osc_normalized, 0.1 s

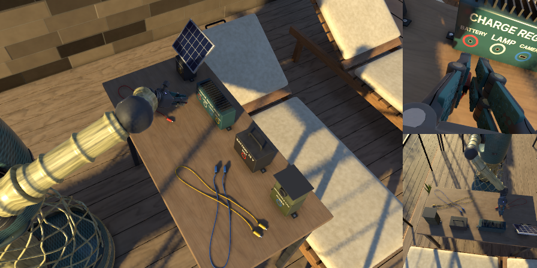R 891 85 74, 83 -4 -56, -4 -100 0, 11. Base. Camera 411 -889 1277, 31 50 -81, 86 -51 1

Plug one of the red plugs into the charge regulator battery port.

[0.003, -0.002, 0.003, 0.005, -0.003, 0.008, 1.00, 0.000, 0.000, 0.000]
